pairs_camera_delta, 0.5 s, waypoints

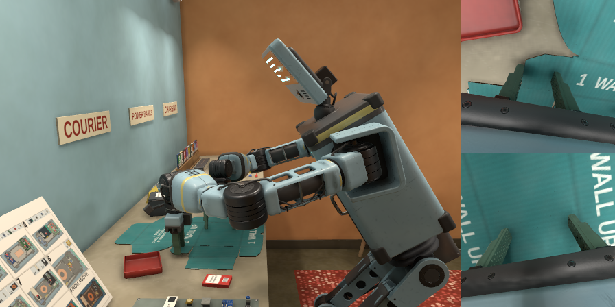R -38 262 1362, -1 98 -19, -99 2 12, 90. L -161 292 1180, 4 97 22, 10 -22 97, 44. Base. Camera 494, -4 -99 -16

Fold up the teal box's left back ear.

R: position x=+0 y=+14 z=+2 rotation rx=+0.3 ry=+0.0 rz=-0.1 grip=-1 | L: position x=-1 y=-23 z=+6 rotation rx=+0.3 ry=+0.2 rz=-0.2 grip=-5 | base forward=+0 left=+0 turn_left=+0.0
